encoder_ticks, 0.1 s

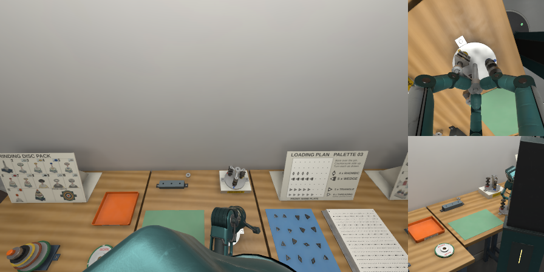R joints -43 -16 125 -29 -84 -132, 288 123 949, -3 0 -100, -99 15 3, 18, tips 0 -18 135, 14 8 136, -16 9 136. Torso joints 833. Base. Head 50 46. Camera 82 61 1729, 45 53 -72, 76 -65 0
1561,1866,3470,1714,1091,544,18,0,-18,135,14,8,136,-16,9,136,833,0,0,2048,2614,2572

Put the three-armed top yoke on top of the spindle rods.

1561,1864,3467,1713,1096,547,4,0,-14,133,5,3,130,-8,5,131,833,0,0,2048,2613,2572
